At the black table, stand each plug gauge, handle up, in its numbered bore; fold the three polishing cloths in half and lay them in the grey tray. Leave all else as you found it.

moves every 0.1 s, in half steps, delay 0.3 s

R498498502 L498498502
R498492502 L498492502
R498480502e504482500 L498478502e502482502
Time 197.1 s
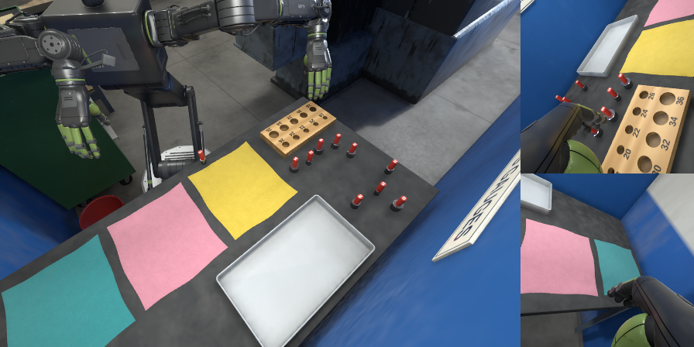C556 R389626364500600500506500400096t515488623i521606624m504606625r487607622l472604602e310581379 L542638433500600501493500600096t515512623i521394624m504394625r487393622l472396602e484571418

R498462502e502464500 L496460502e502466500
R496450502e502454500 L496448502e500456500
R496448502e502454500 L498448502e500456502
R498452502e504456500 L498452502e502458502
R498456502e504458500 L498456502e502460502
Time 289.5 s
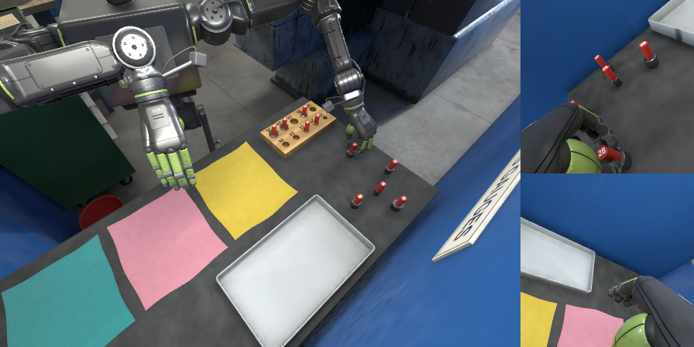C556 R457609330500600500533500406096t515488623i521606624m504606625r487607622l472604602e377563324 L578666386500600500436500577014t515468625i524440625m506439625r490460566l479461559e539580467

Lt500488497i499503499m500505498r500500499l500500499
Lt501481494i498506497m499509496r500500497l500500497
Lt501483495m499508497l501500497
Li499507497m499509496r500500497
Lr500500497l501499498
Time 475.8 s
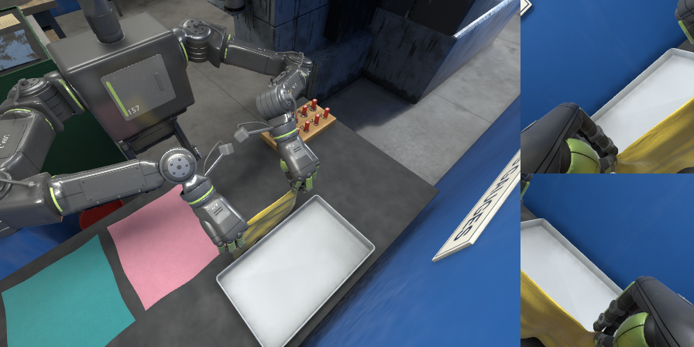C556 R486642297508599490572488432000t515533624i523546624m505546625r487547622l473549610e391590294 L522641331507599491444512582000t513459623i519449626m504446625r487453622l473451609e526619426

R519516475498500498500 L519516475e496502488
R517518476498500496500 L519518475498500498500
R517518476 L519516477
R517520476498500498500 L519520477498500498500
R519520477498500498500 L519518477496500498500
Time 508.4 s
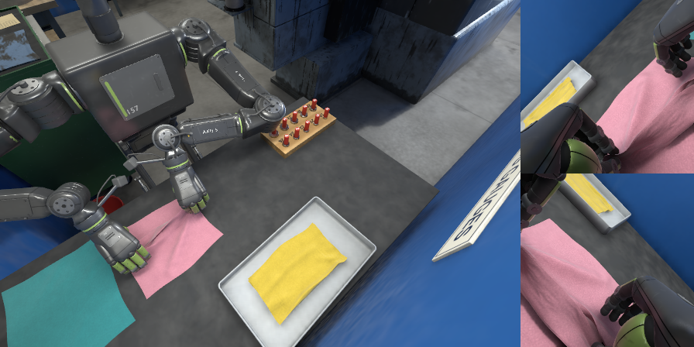C556 R415671298500600496578498437035t514522624i521571625m504571625r488572622l472574609e323603302 L449665328501600498454502589000t516465623i520451625m504455625r487453621l473451610e504629388

R502502504
hold
hold
hold
R500500502
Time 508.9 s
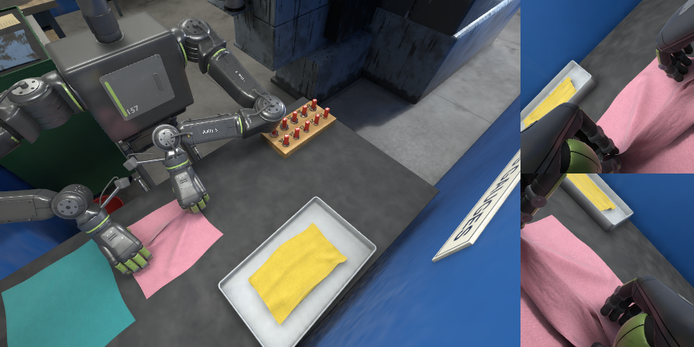C556 R416673298500600496578498437035t514522624i521571625m504571625r488572622l472574609e324604301 L449665328501600498454502589000t516465623i520451625m504455625r487453621l473451610e504629388

R500502502
R500502502
R500504502
Rt501501501
hold
R498502502
hold
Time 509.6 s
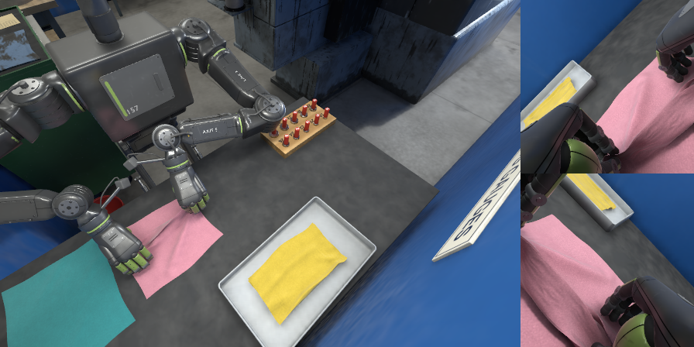C556 R416674298500600496578498437035t514521624i521571625m504571625r488572622l472574609e324604301 L449665328501600498454502589000t516465623i520451625m504455625r487453621l473451610e504629388

R500502502
hold
hold
Rt502501500
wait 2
Rt501507500i500495500m500495500r500495500l500495500
hold
Ri500495500m500495500r500495500l501495500
Rt501502499i500495500m500495500r500495500l501495500
R500502500i500495500m500495500r500495500l500495500
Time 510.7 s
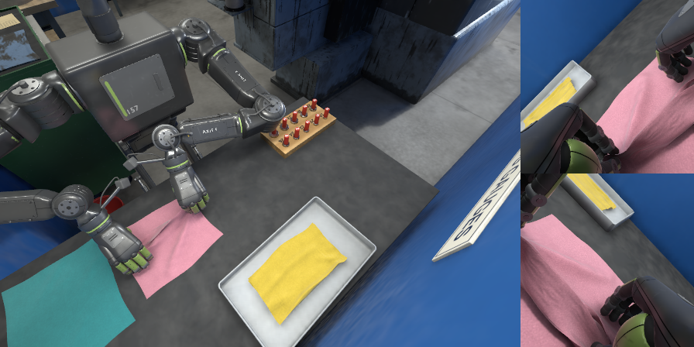C556 R416673298499600496578498437033t515522625i521570625m504570625r488571622l472573609e324604301 L449665328501600498454502589000t516465623i520451625m504455625r487453621l473451610e504629388

Ri500495500m500495500r500495500l500495500
Ri500495500m500495500r500495500l500495500
Ri500495500m500495500r500495500l500495500
Ri500494500m500495500r500495500l500495500
Ri500494500m500495500r500495500l500495500
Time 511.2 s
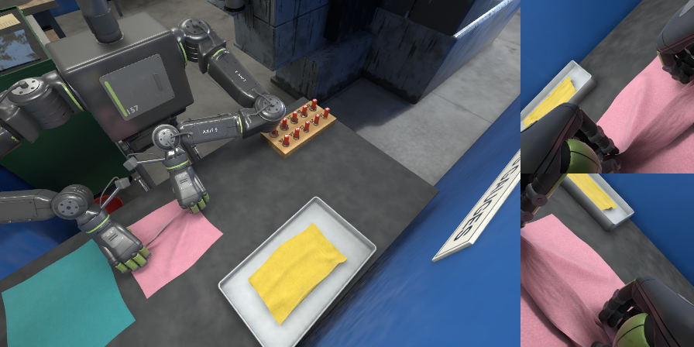C556 R416674298499600497578498437024t515523625i521562625m504562625r488562622l472565609e324604301 L449665328501600498454502589000t516465623i520451625m504455625r487453621l473451610e504629388

R500502502i500494500m500495500r500495500l500494500
Ri500493499m500495500r500495500l500494500
Rt500502500i500492499m500495500r500495500l500494500
Ri500492498m500495500r500495500l501494500
Rt501505500i500498500m500499500r500495500
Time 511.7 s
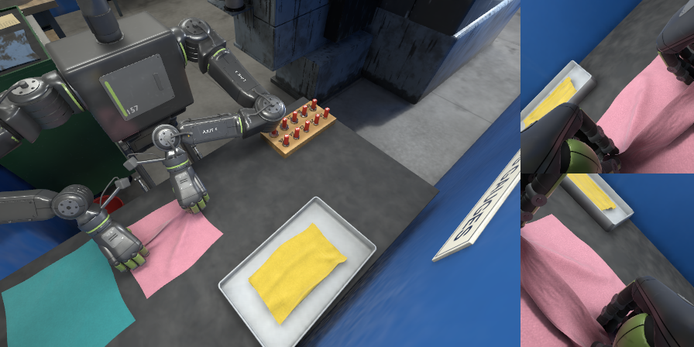C556 R416673298500600496578498437017t515522625i521555626m504554625r488555622l472557609e324604301 L449665328501600498454502589000t516465623i520451625m504455625r487453621l473451610e504629388

Rt501513498i500496498m500498498
Rt502520496i499493497m500496498
Rt502523494i499492497m500495498
Ri499495498m501495499
R502502500t502519494i499494497
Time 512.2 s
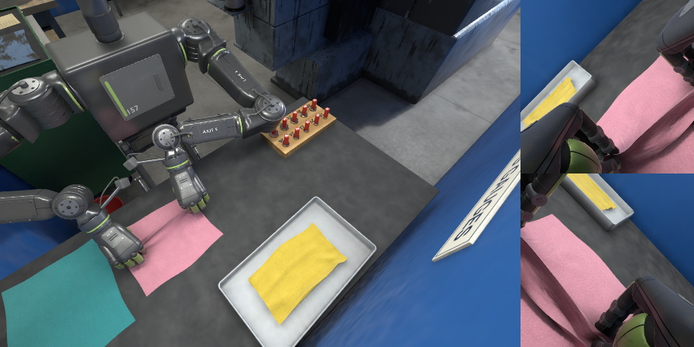C556 R415674298500600496578498437008t514525625i521546624m504549625r487547622l473549610e324604301 L449665328501600498454502589000t516465623i520451625m504455625r487453621l473451610e504629388

Rt502519495
Rm500496498
hold
hold
hold
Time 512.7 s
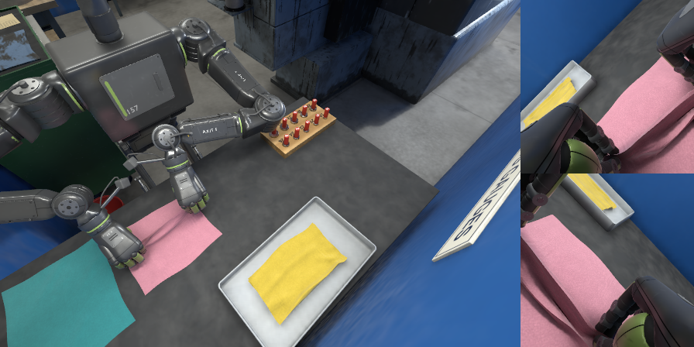C556 R415674298499600496578498437000t515530624i520545624m505546625r488547622l473549609e324604301 L449665328501600498454502589000t516465623i520451625m504455625r487453621l473451610e504629388

hold
R502500500t502519494
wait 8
R500496500 L502496502
R500492500 L502494502
R502488502 L502494502
R502484504 L502492504
R500480502 L504490504
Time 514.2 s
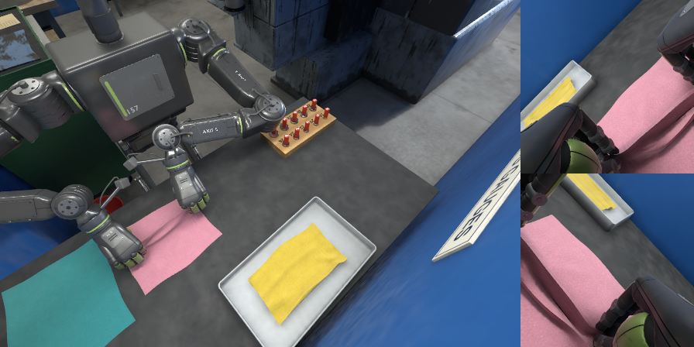C556 R415673298500600496578498437000t515531624i520547624m504546625r488547622l473549609e324604301 L449665328501600498454502589000t516465623i520451625m504455625r487453621l473451610e504629388

R500478502 L504490504
R502478502500500498500 L502490504
R502480502 L502490502
R502482502 L502490502500498500500
R502480502 L504490502
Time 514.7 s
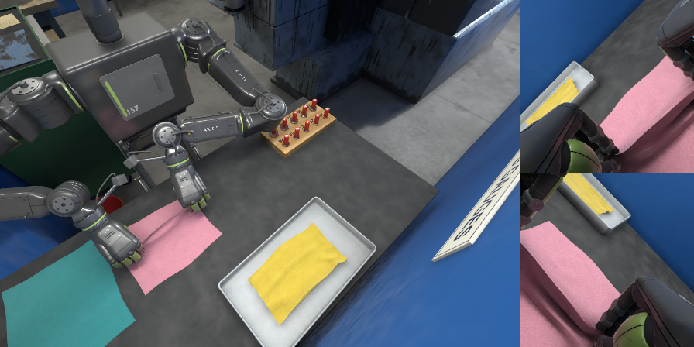C556 R416669298500600496578498437000t515531624i520547624m504546625r488547622l473549609e323603302 L450663328501600498454502589000t516465623i520451625m504455625r487453621l473451610e505628388

R502478502 L504490504
R500480502 L504492504
R500480502 L502492504
R502480502 L502490504
R502482502 L502490504
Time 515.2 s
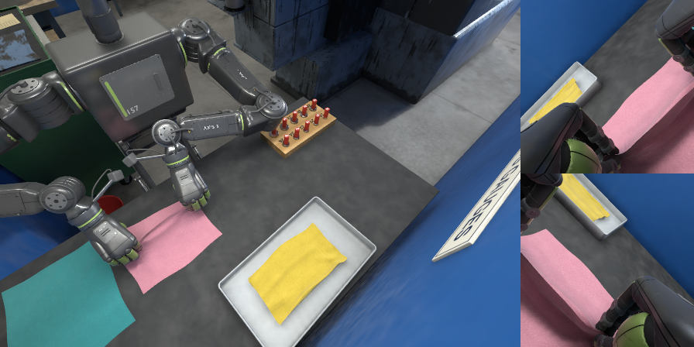C556 R416664298501600496578497437000t515531624i520547624m504546625r488547622l473549609e322602302 L451661329501600498453502588000t516465623i520451625m504455625r487453621l473451610e505627388

R500484502500498498500 L504492502
R500486500 L504494502
R500490502500500500500
R500494502
R502496502 L500498504500498500500
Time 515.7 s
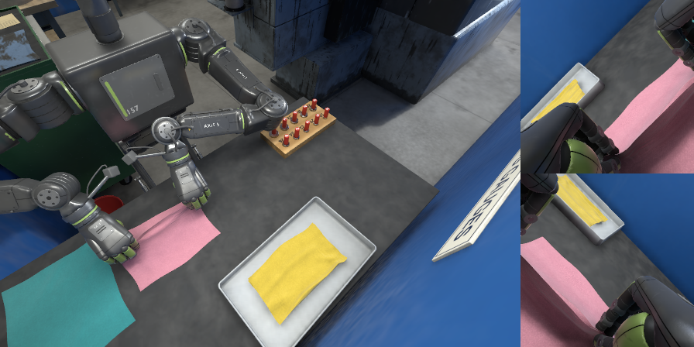C556 R416660298502600497578497438000t515532624i520547624m504546625r488547622l473549609e321601303 L451659329501600498453502588000t516465623i520451625m504455625r487453621l473451610e505626388

hold
hold
hold
R500494502 L502494502
R502492502 L504492502
R504488502 L504488502e506482498
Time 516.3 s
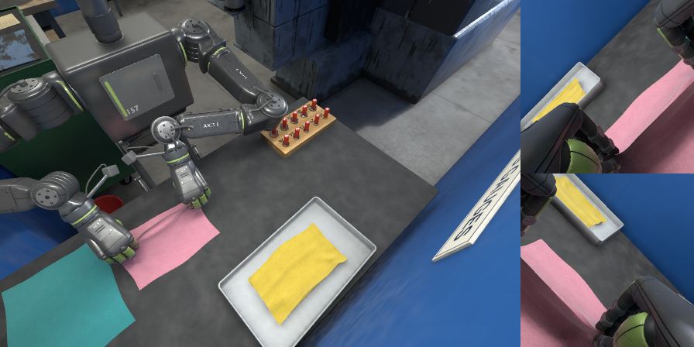C556 R416659298501600497578497438000t515532624i520547624m504546625r488547622l473549609e321601303 L451659329501600498453502588000t516465623i520451625m504455625r487453621l473451610e505626388

R506484500 L506486502498500498500e508472496
R506480498 L508480500e512470498
R508476500 L508476500e510472498
R510472498498500498500 L510470500e508472498
R510468498 L512468500e512462500
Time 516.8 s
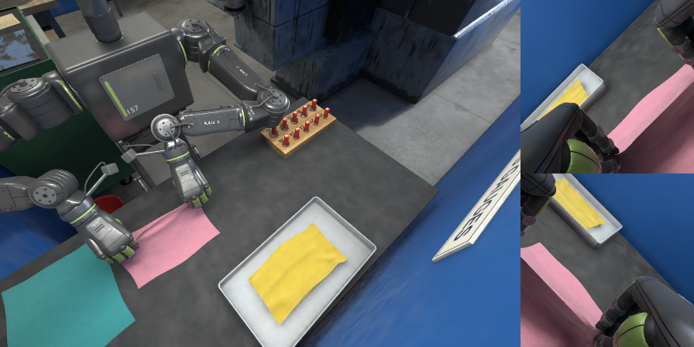C556 R417656297501600497578497438000t515532624i520547624m504546625r488547622l473549609e322600302 L452657328502600497453503588000t516465623i520451625m504455625r487453621l473451610e506623387

R514464498 L514464500498500500500e514454502
R518462499 L518462501e514460506
R522460499498500498500 L522462501
R526462499 L528462501498500498500
R530466501 L532466503
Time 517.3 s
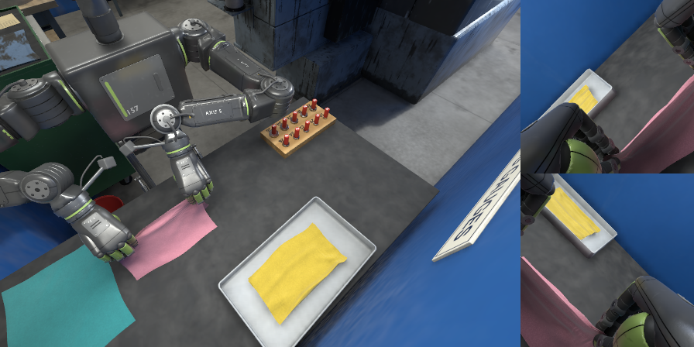C556 R421649296502600496578496438000t515532624i520547624m504546625r488547622l473549609e324598301 L455649328502600496452504588000t516465623i520451625m504455625r487453621l473451610e509613387

R534470503 L534470505
R536474505498500498500 L538474507498500500500
R540476507e542478485 L542476507
R540482507 L542482509498500498500
R542486509 L544486509
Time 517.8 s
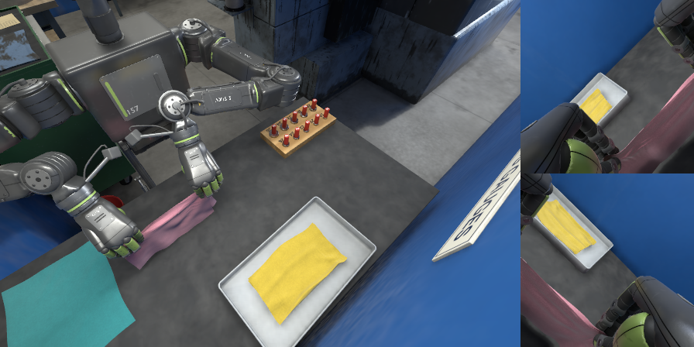C556 R429640296503600495578494438000t515532624i520547624m504546625r488547622l473549609e332594297 L463640327503600495452505588000t516465623i520451625m504455625r487453621l473451610e513608392

R542488509498500498500 L544488509
R542488509 L544490509498500500500
R544488509498500498500 L544488509
R544488509 L544488509498500498500e517492534
R542488509 L544488509e519490539
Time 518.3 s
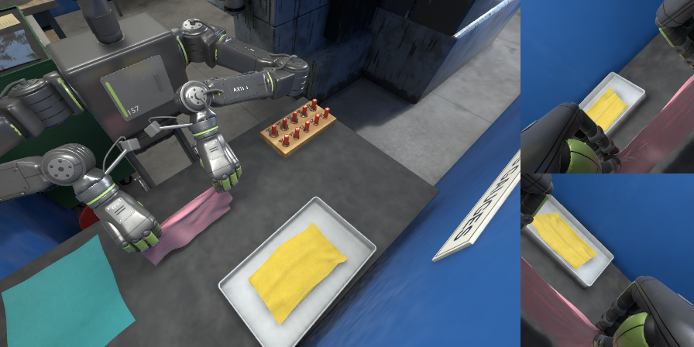C556 R440636298505600494578493438000t515532624i520547624m504546625r488547622l473549609e344590293 L475636329503600494452507588000t516465623i520451625m504455625r487453621l473451610e519606400

R542488509498500498500 L542488509498500500500
R542488509 L544488509
R542490509 L544492509498498498500e511514530
R542488507498500498500 L544488509
R542490505 L542490507498500498500
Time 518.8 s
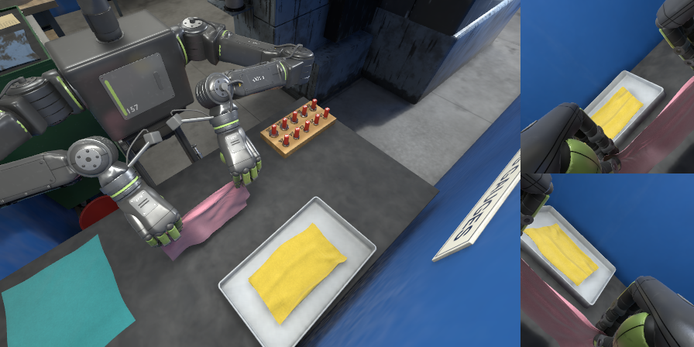C556 R452633299506600493578491438000t515532624i520547624m504546625r488547622l473549609e357586291 L487633331504600492452508588000t516465623i520451625m504455625r487453621l473451610e524604410

R542488503498500498500 L544488503
R542492501 L544492501
R542494499498500498500 L544494499498500500500
R542496495 L544496497
R542496493498500498500 L542496493498500498500
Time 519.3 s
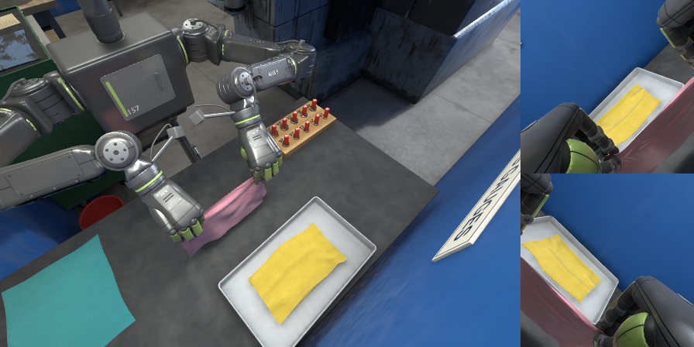C556 R465631301507599492578490438000t515532624i520547624m504546625r488547622l473549609e369585291 L499631332505599491452510587000t516465623i520451625m504455625r487453621l473451610e527606418

R542498491 L542498491
R540500487498500498500 L540500489498500498500
R538500485 L538500487
R536500485498500498500 L538502485498498498500
R534502487 L536502485
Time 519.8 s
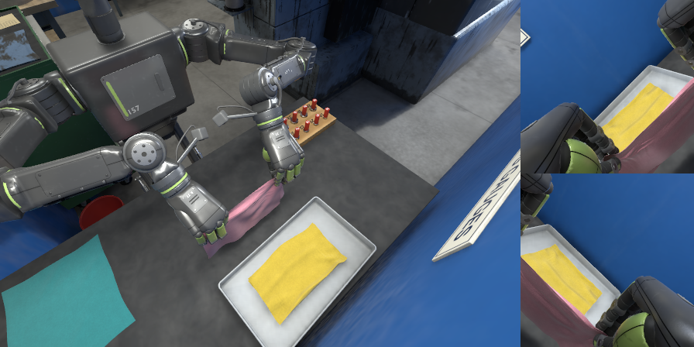C556 R477630299508599491577488438000t515532624i520547624m504546625r488547622l473549609e380585292 L512631330505599490452511587000t516465623i520451625m504455625r487453621l473451610e528607423

R530502487 L532500487498500500500
R526500487500500498500 L528500489
R522500491498500496500 L522500493498500498500
R518500493 L518500493
R514500494 L514498494
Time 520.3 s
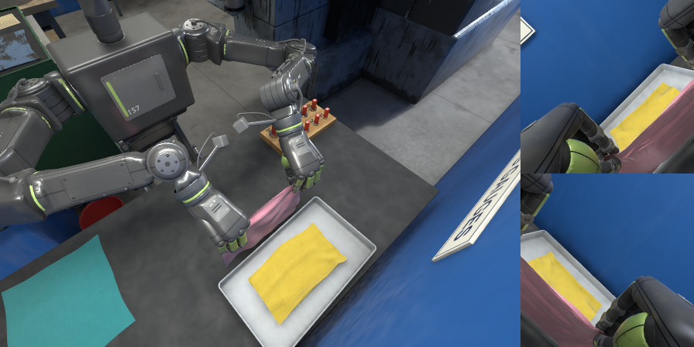C556 R487631294508599490577487438000t515532624i520547624m504546625r488547622l473549609e388586294 L522632326506599489452513587000t516465623i520451625m504455625r487453621l473451610e528608424

R510498494 L510498494
R506498496 L506498496
R502498498 L504498498
R500498500 Le500494498
hold
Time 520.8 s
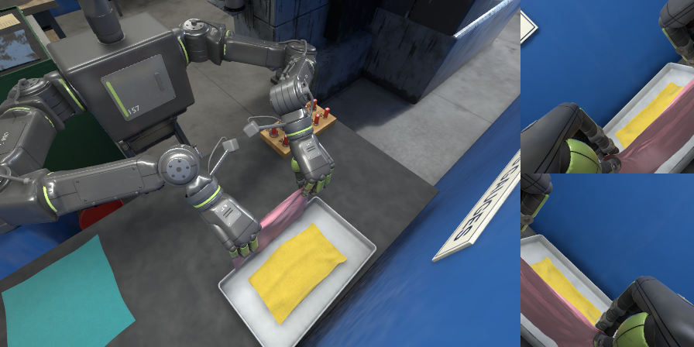C556 R492632292510599490577486438000t515532624i520547624m504546625r488547622l473549609e393587295 L527632324507599488452514587000t516465623i520451625m504455625r487453621l473451610e527608423

hold
hold
hold
R496498500
R494498498 L496498502
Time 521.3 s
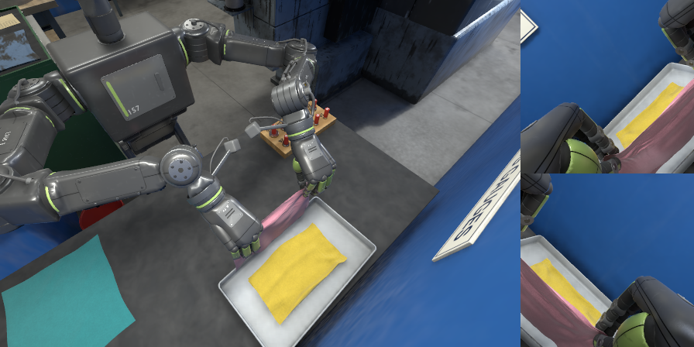C556 R493632292510599490577486438000t515532624i520547624m504546625r488547622l473549609e393587295 L527632324507599488452514587000t516465623i520451625m504455625r487453621l473451610e528607423

hold
R494498500
L498496500
hold
hold
L498498502
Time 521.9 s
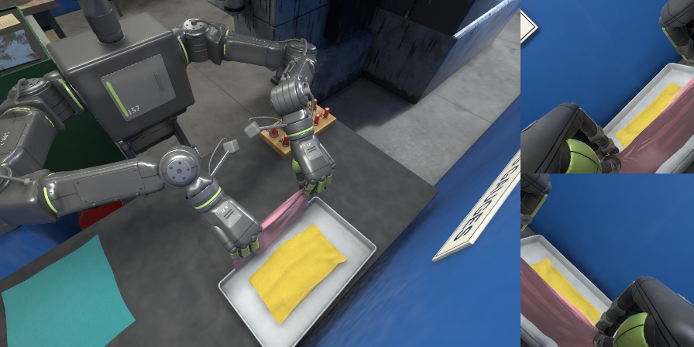C556 R492632292510599490577486438000t515532624i520547624m504546625r488547622l473549609e393587295 L527632324507599488452514587000t516465623i520451625m504455625r487453621l473451610e528607423

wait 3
R500506498 L500504500
R502514496 L502510496498500500500
R502516496 L502512494
R502516496500500498500 L502510496
R502516496 L502510496500500498500
R500516496498500498500 L502512496
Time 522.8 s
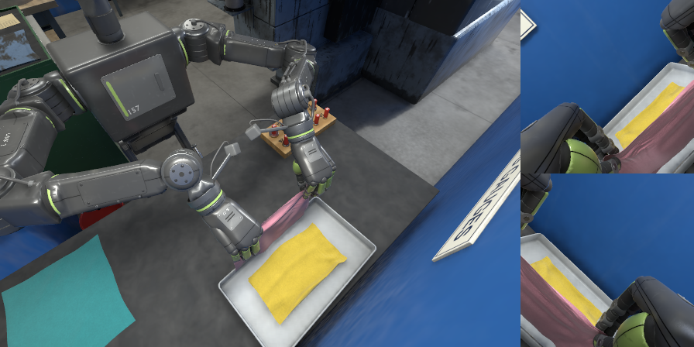C556 R493634291510599490577486438000t515532624i520547624m504546625r488547622l473549609e393588295 L528634323506599487452514586000t516465623i520451625m504455625r487453621l473451610e527608423

R502516496 L502512496
R502516496 L502510496498500500500
R502514496 L502510496
R500514498 L502512496
R500514498 L500512498
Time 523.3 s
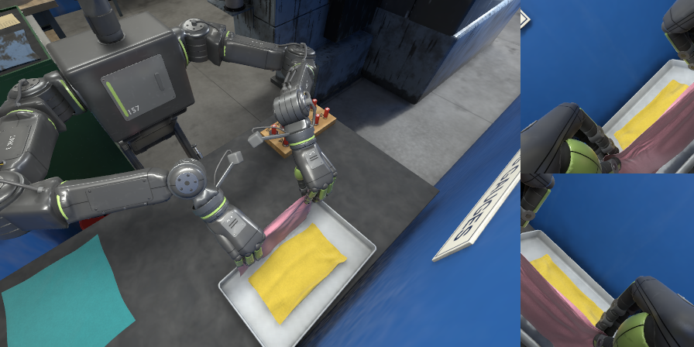C556 R494639290511599489577484438000t515532624i520547624m504546625r488547622l473549609e394591295 L529637321507599487452515586000t516465623i520451625m504455625r487453621l473451610e527610423

R500512498 L498510498
R500510500 L498508500
R498508500 L500508500
R500508498 L500508498
R500508496 L500506498
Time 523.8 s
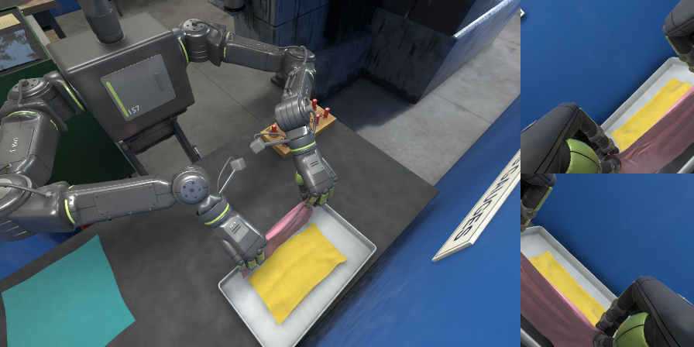C556 R495643289511599489577484438000t515532624i520547624m504546625r488547622l473549609e395594295 L530641320507599487452515586000t516465623i520451625m504455625r487453621l473451610e527612422

R500508496 L500506498
R502506496 L500508498498500498500
R504506494498500498500 L500508498
R504506494 L500508500
R504508494 L500508500
